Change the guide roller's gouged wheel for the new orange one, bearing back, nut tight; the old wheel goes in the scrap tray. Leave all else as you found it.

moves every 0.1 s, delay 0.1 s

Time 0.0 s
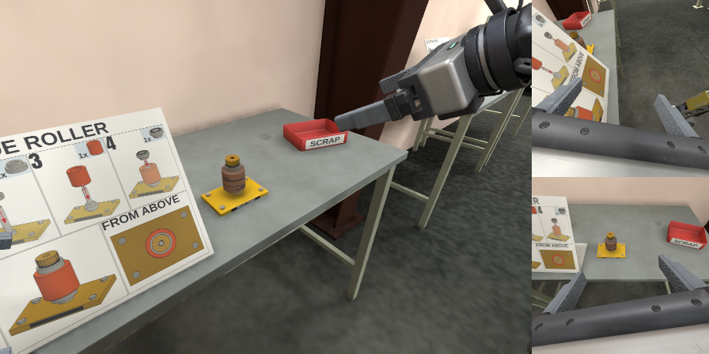C532 R532527341447551568568478570110e601560302 L435559290568544559548535419110e385570196

hold
R500503502 L501500502499500501500
R500508504 L502500505498501503500
R498517510498501500500 L505501510496502506500
R496527517497502501496 L509502515494502509497
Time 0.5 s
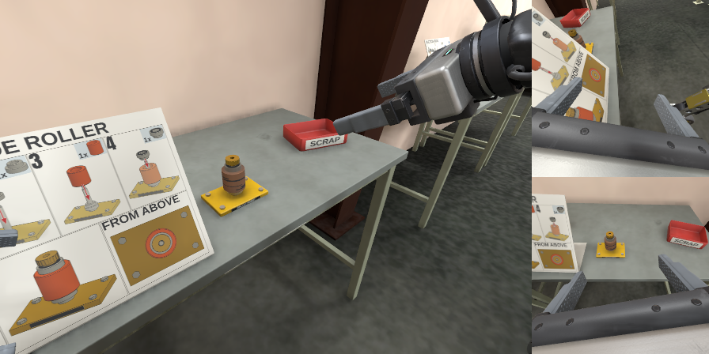C532 R532531343447551567568479570110e600563301 L437560293566549557545534418110e384569201

R492534523497503501500 L511502520492502513500
R488537526496503501493 L511502522490503515496
R483536528495504501500 L511502523490504515500
R479534529495504501493 L512503523490504515495
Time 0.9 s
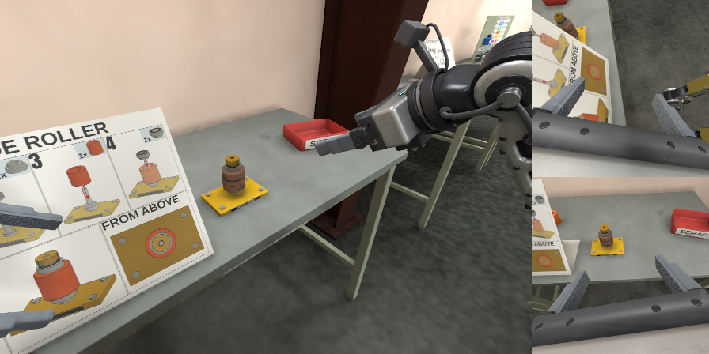C532 R527546354449555566572484568101e599570298 L441561302557569545534531411103e385562222

R475529528495504501500 L511503522491503515500
R473522526495504501500 L510503521491502514500
R472517524496504501492 L509502519492502512494
R474513522496504501500e489484523 L508502517493503511500
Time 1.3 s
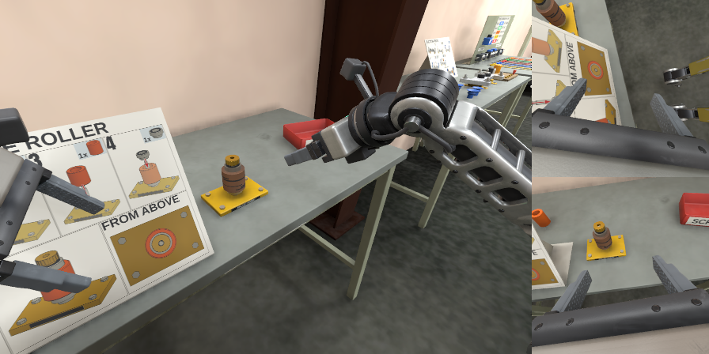C532 R515557366453560565576489565086e599560305 L446562311543584533524524406092e390553240

R475510520496504501500e472509525 L507502515494503510500
R472507520496503501490e461521526 L508502516493502511492
R465506522495503502500e453519528 L509503519492502513500
R461505523495504502493 L510503522491503514490
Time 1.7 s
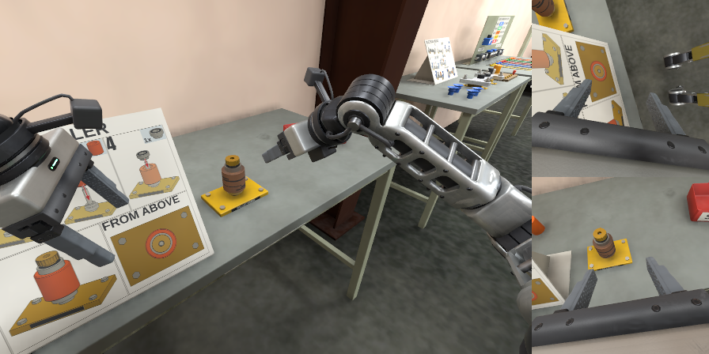C532 R503561375455563563579495561076e583565316 L449563318529594521517517403084e399545253

R461502521495504501500 L511503523490504514500
R466499517496504501497e473501513 L511503522490504515491e538471529
R477498512e471500511 L510503521491503514500e539473524
R487498507498502500500 L508503518493503512497e538478520
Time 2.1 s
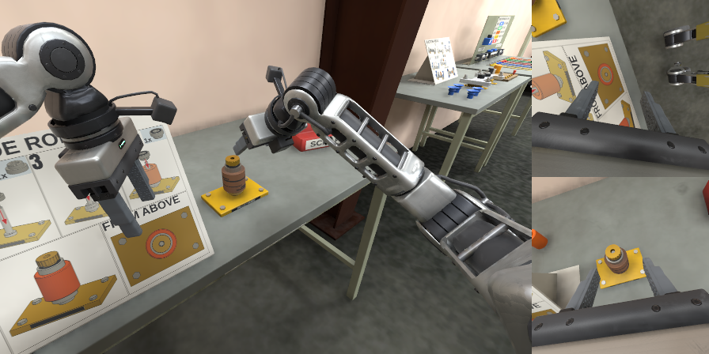C532 R489562382457566562582499557066e566567324 L454565328509599505509504401065e415533266

R494500503 L506503513495502508500e529488512
L503500508498501505500e517491506
L501500503e506495502
hold
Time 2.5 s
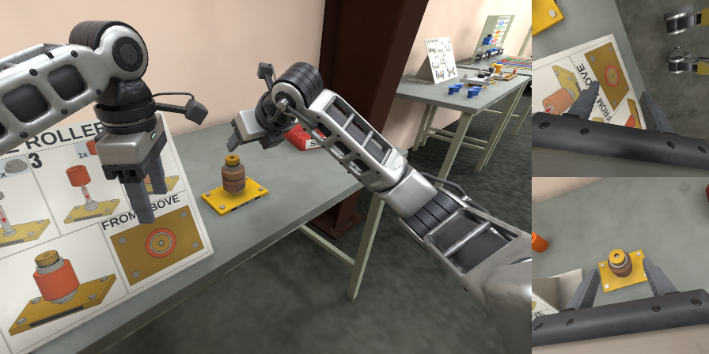C532 R487562383458567561582500557066e563567325 L456565332500600500507500400062e424529269

L500501500500500500500
hold
hold
B500500499
B500500495
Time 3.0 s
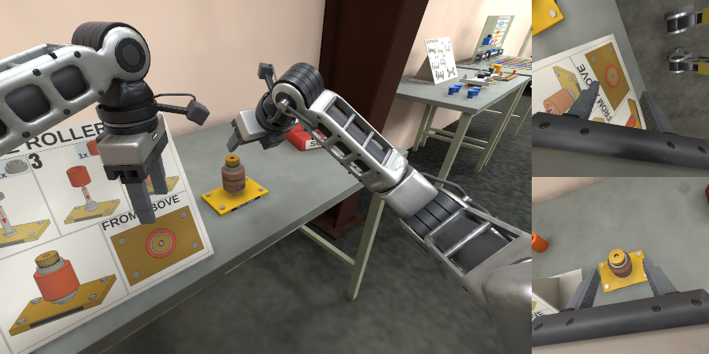C532 R487562383458567561582500557066e564567325 L456565332500600500507500400062e424529269

B501500487
B501500478
B502500470
R501500500 B502500463
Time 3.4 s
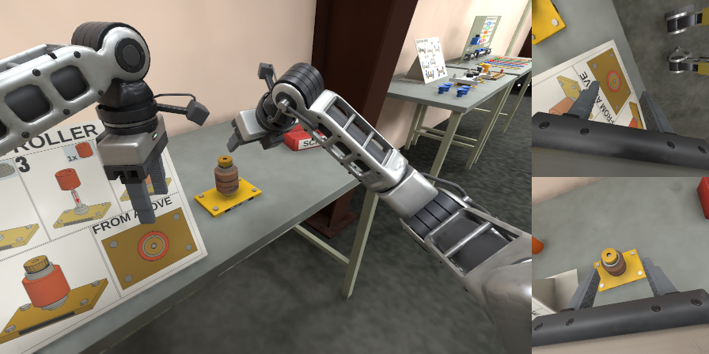C532 R487562383458567561582500557066e565567324 L456565332500600500507500400062e425529270

L501500500 B503500455
R501500500 B503500448
R501500500 B504500442
B504500436
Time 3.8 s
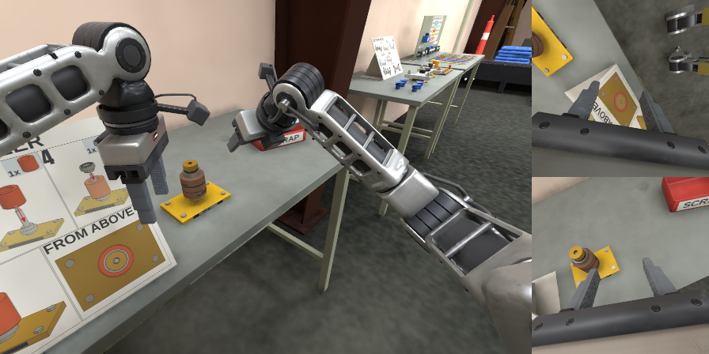C532 R488562383458567561583500557066e566567323 L456565332500600500507500400062e425529271

B504499431
L501500501 B504499427
R501500500 B504500423
B505500420
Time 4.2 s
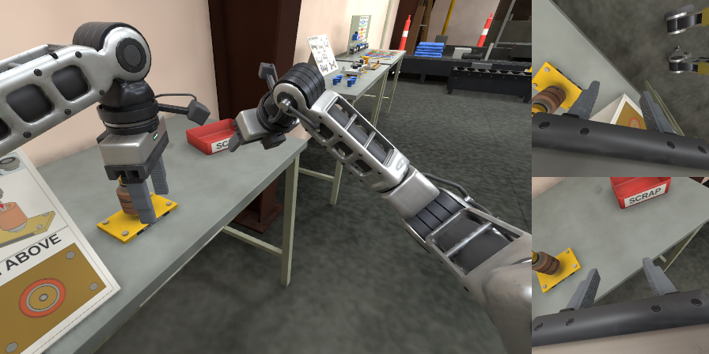C532 R488562383458567561582500557066e567567323 L456565332500600500507500400062e426529272

B505500418
B505500417
B505499417
B505499418
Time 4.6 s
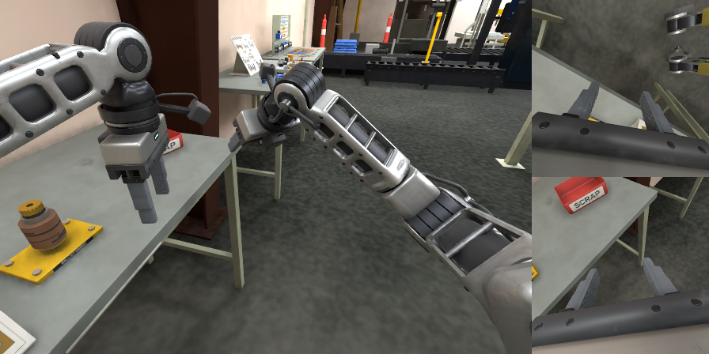C532 R488562383458567561582500557066e567567323 L456565332500600500507500400062e426529272

B505500419
B504500421
B504500425
B504500429
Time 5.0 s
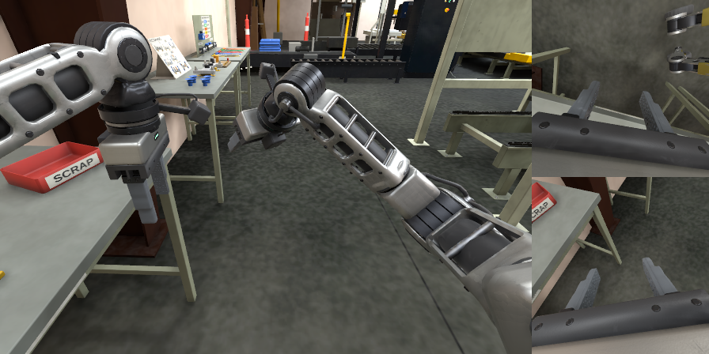C532 R488562383458567561582500557066e567567323 L456565332500600500507500400062e426529272

B504500433
B504499438
B504499444
L499500500 B503500451
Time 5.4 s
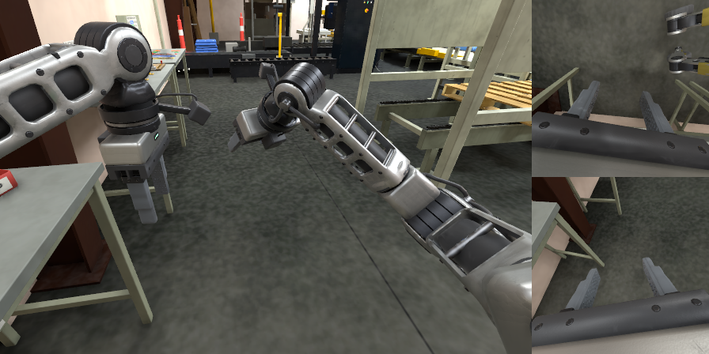C532 R488562383458567561582500557066e566567323 L456565332500600500507500400062e426529271

R499500500 B502500458
L499499499 B502500465
R499500500 B502500473
B501500482
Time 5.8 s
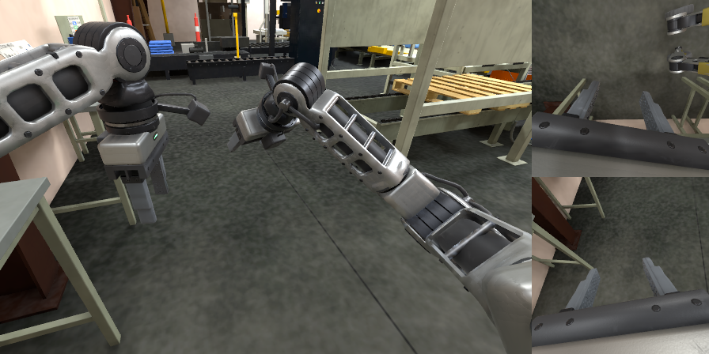C532 R488562383458567561582500557066e565567324 L456565332500600500507500400062e425529270

L499500499 B500500490
R499500500 L499500499 B502500497
R499500500 B511500500
B523500500
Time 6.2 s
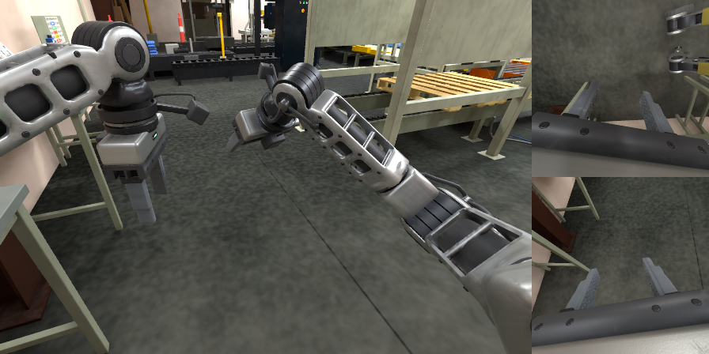C532 R487562383458567561582500557066e563567326 L455565332500600500507500400062e423529270

B536500500
B547500500
B555500500
B560500500
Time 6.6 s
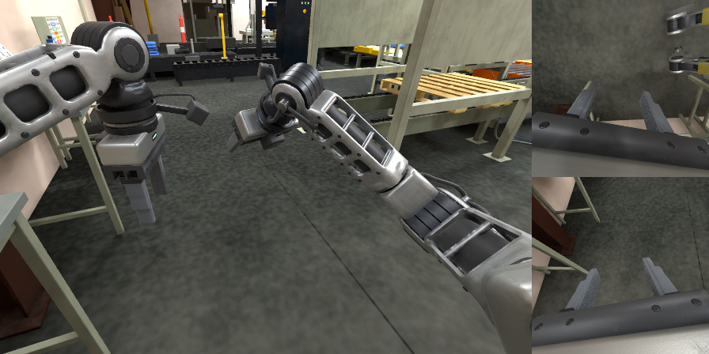C532 R487561383458567561582500557066e562567328 L455565332500600500507500400062e422529272

B563500500
B564500500
B562500500
B557500500
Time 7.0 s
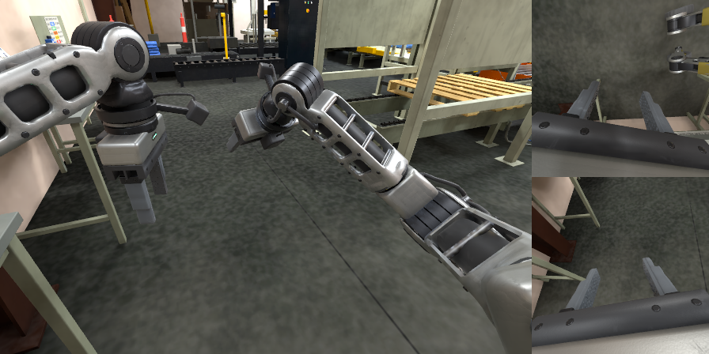C532 R487562383458567561582500557066e562567327 L456565331500600500507500400062e422529272

B549500500
B539500500
B528500500
B516500500
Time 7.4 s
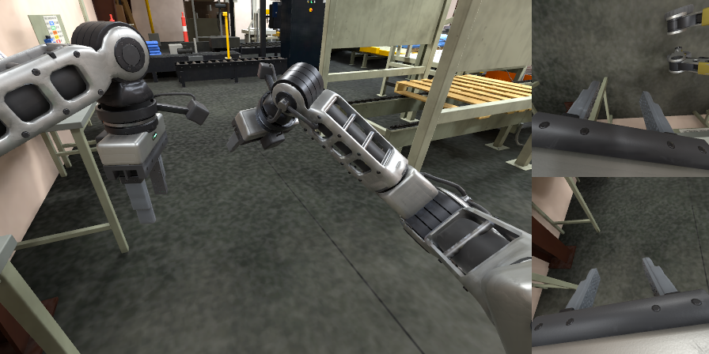C532 R487562383458567561583500557066e563567325 L456565331500600500507500400062e424529270

B505500501
B499500506
B499500513
B501500521
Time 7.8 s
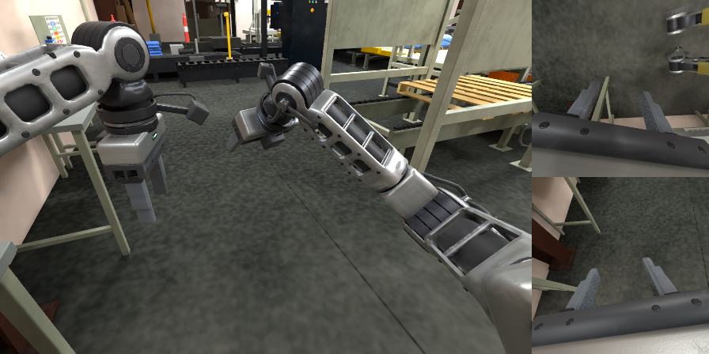C532 R487561383458567561582500557066e563567325 L456565332500600500507500400062e424529269

R498501500 B503500528
L499500500 B503500536
B503500542
B503500548
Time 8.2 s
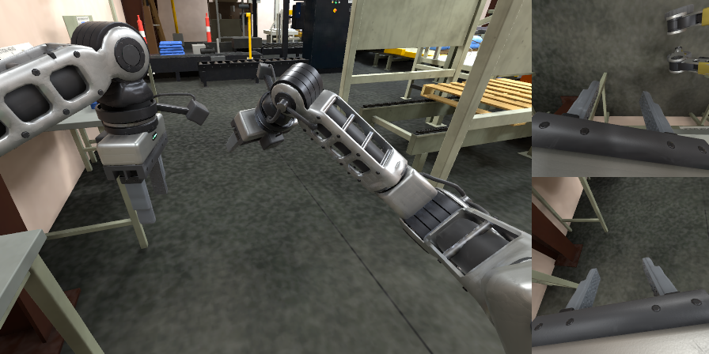C532 R487562383458567561582500557066e561567326 L455565331500600500507500400062e423529268

L499500500 B503500554
R499500500500499500500 B503500560
B503500566
B503501570
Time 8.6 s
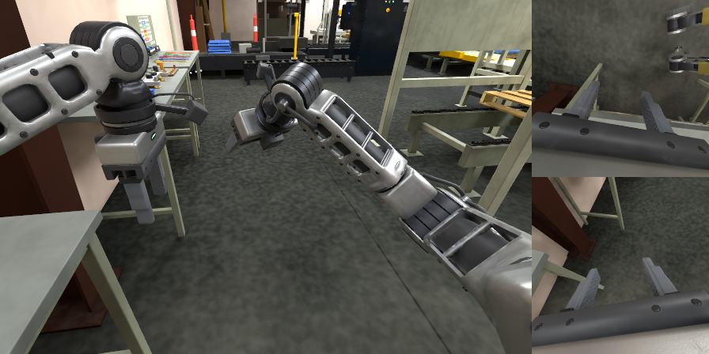C532 R487562383458567561582500557066e560567326 L455565332500600500507500400062e422529267

L500500499 B504501574
B504500577
B504500580
R500500500 B504500582
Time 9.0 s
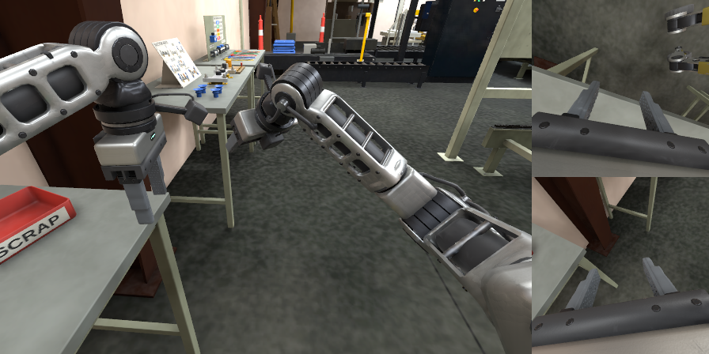C532 R487562383458567561582500557066e560567327 L455565331500600500507500400062e422529267

B505500583
B505500584
B504501584
B504501583
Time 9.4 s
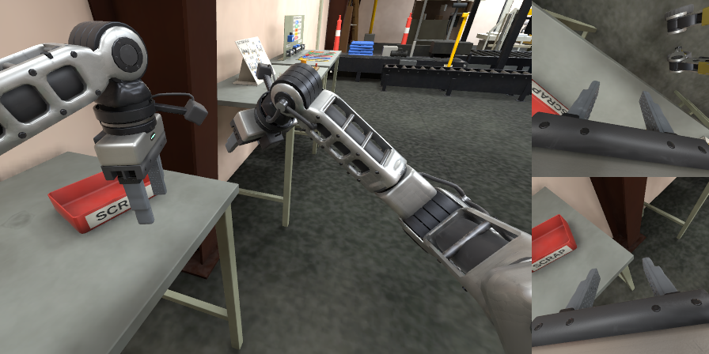C532 R487562383458567561582500557066e560567326 L455565331500600500507500400062e422529266

B504500582
B504500580
B504500578
B504500575
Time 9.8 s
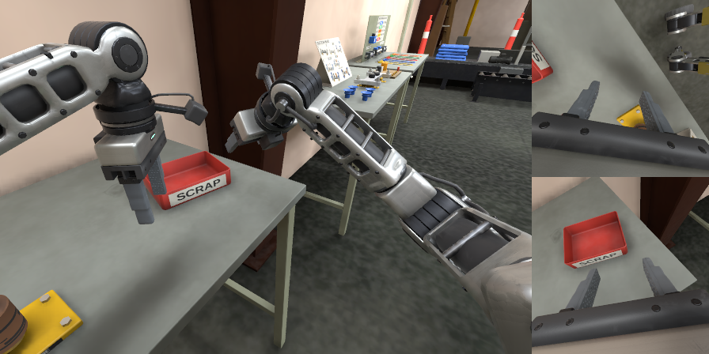C532 R487562383458567561582500557066e560567327 L455565331500600500507500400062e422529267

B504500571
B504501566
B503501561
L500500500 B503500555
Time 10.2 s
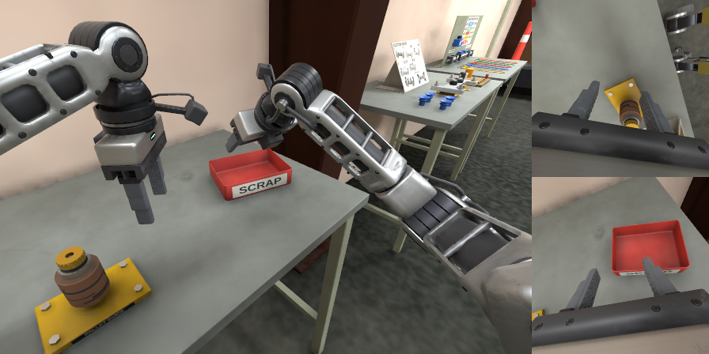C532 R487562383458567561582500557066e561567326 L455565331500600500507500400062e422529267

R501499500 B502500550
B502500544
R501500500 B502500537
L501500500 B502500529
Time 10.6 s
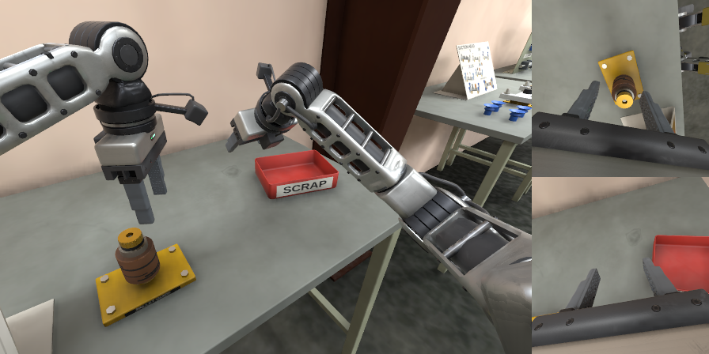C532 R487562383458567561582500557066e562567326 L455565331500600500507500400062e423529268

B501500522
R501500500 B501500515
L501500500 B500500508
R501500500 L501500501
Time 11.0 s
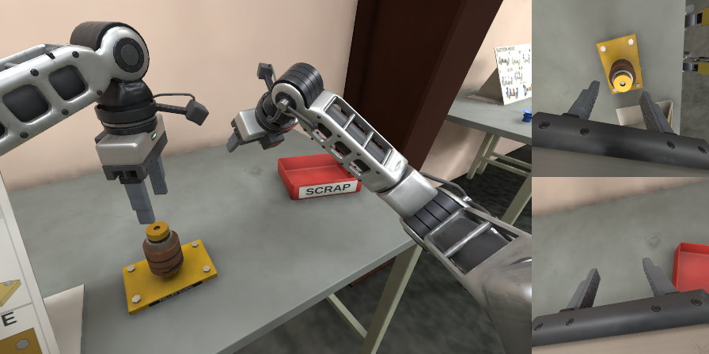C532 R487562383458567561582500557066e564567325 L455565331500600500507500400062e424529269

hold
hold
R500500500500501500500
R500500500
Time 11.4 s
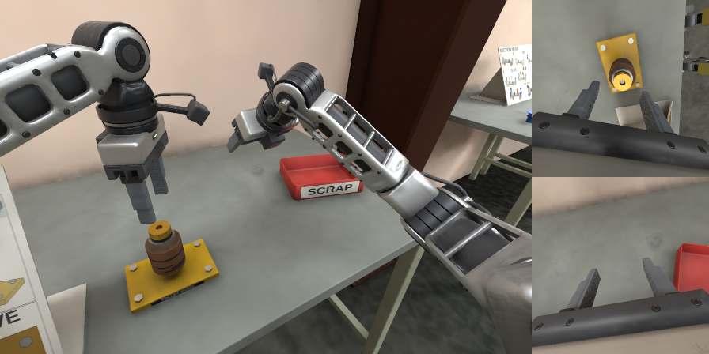C532 R487562383457567561582500557066e564567325 L456565332500600500507500400062e424529269

hold
hold
L500500500500521500500
L500500500500543500500
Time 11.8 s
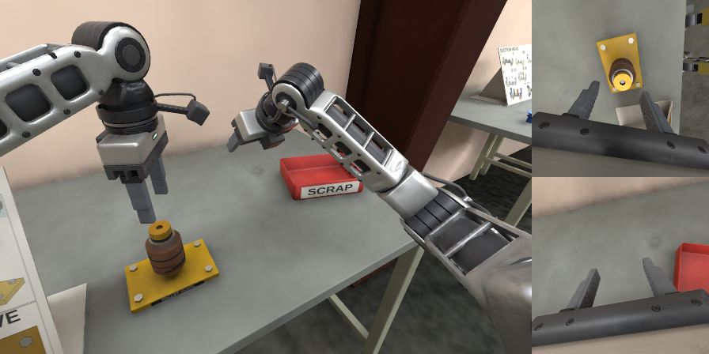C532 R487562383458567561582500557066e564567325 L456565332500600500504500400062e424529269

L500500500500551500500
L500500500500551500500
L500500500500551500500
L500500500500551500500e499497499
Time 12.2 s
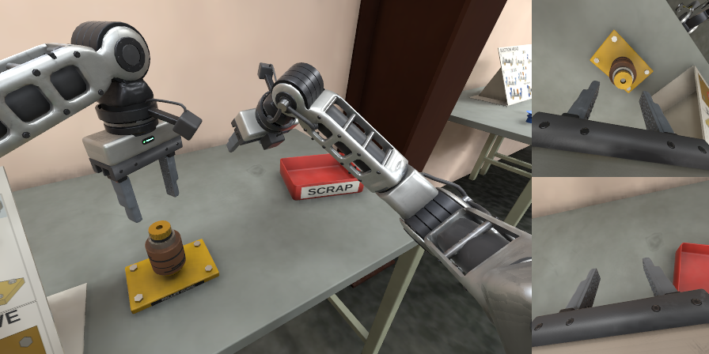C532 R487562383458567561582500557066e564567325 L456565332500600500435500424062e424529269

L500500500500552500500
L500500500500552500500
L500500500500551500500
L500500500500551501500
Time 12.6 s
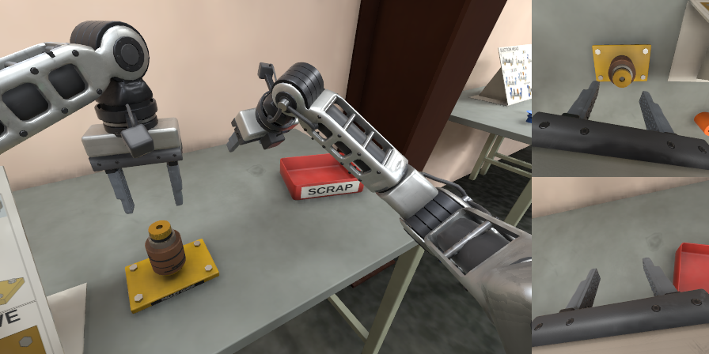C532 R487561383458567561582500557066e564567325 L456565332501600500400501491062e424528269

L500500500500552501500e501496501
L501500500500552500500
L500500500500551500500
L500500500500551500500
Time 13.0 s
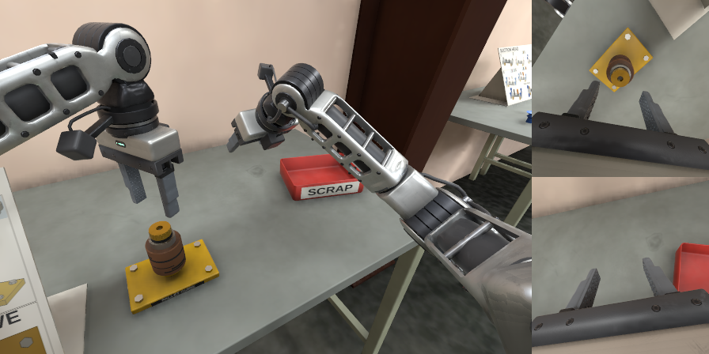C532 R487562383458567561582500557066e564567325 L456565332500600500422500563062e424528269

L500500500500551500500
L500501500500548500500
L500505499500530500500e497499498
L500510499500511500497e496502498
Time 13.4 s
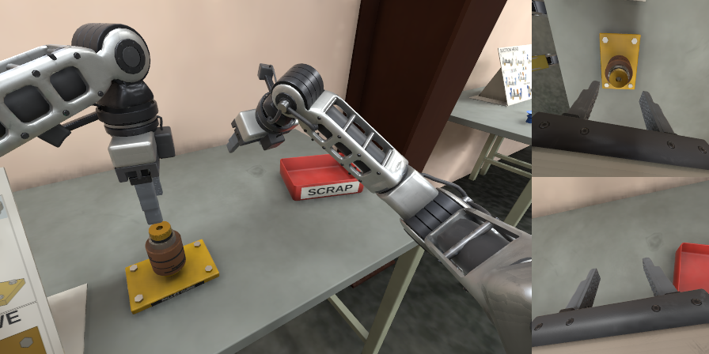C532 R487562383458567561582500557066e564567325 L456566331500600500482500598062e423528269

L499517498500503500497
L498523497500504500494
L499521498500509500500
L500515499500512500495
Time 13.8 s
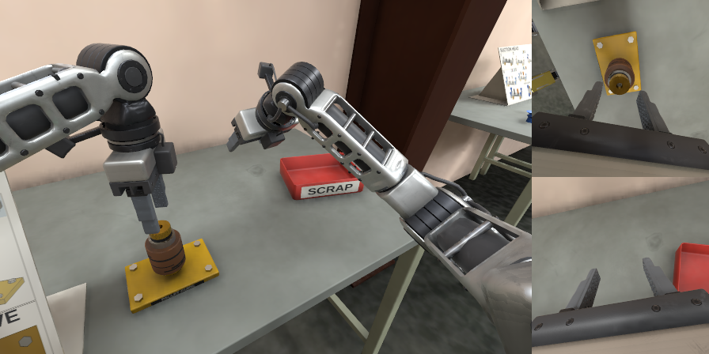C532 R487561383458567561582500557066e564567325 L455573330500600500490500600053e421532268

L500511500500513500500
L499508500500512500500
L500506500500508500500
L500504500500505500500
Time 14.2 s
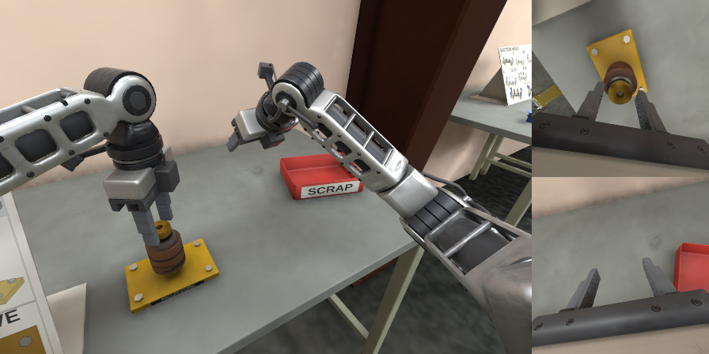C532 R487561383458567561582500557066e564567325 L455577330500600500507500600048e421534268

hold
L500500500500501500497
L500500500500500500460
L500500500500500500460
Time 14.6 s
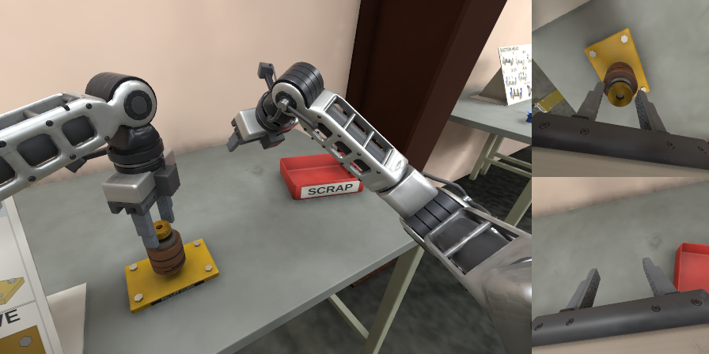C532 R487561383458567561582500557066e564567325 L455578330500600500512500599033e420535268

L500500500500500500490
L500500500500500500490
L500500500500499500490
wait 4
L500500500500476500500
L500500500500453500500
L500500500500444500500e501499501
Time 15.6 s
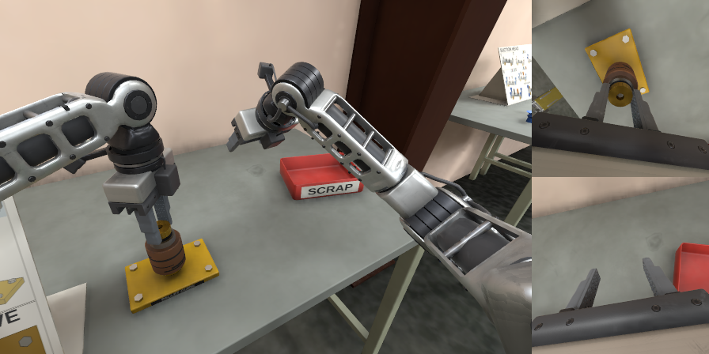C532 R487561383458567561582500557066e564567325 L455578330500600500489500599033e420536268

L500500500500443500500
L500500500500443500500
L500500500500444500500
L500500500500444500500e499501500
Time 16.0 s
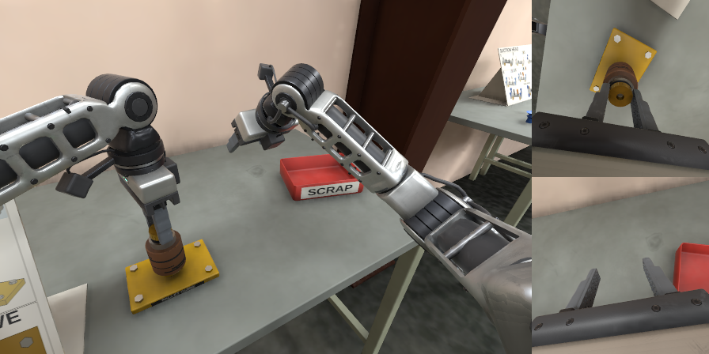C532 R487562383458567561582500557066e564567325 L455579330500600500419500558033e421537268

L500500500500444500500
L500500500500444500500
L500500500500444500500
L500500500500443500500e500500500
